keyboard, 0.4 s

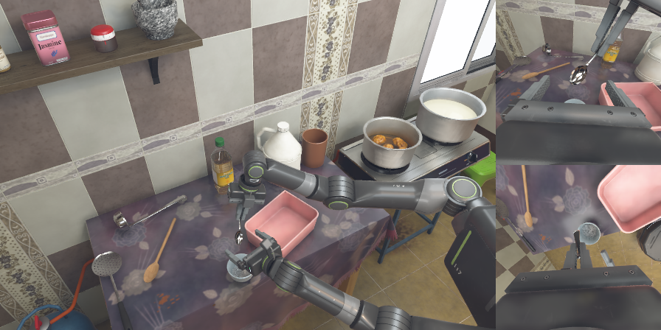R -53 911 775, -24 97 -10, 96 26 15, 6. L -44 959 702, -60 28 75, 78 0 63, 110. Camera 1165, -2 67 75, 100 3 0

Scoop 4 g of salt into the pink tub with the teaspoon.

R> f37 x1 L> f38
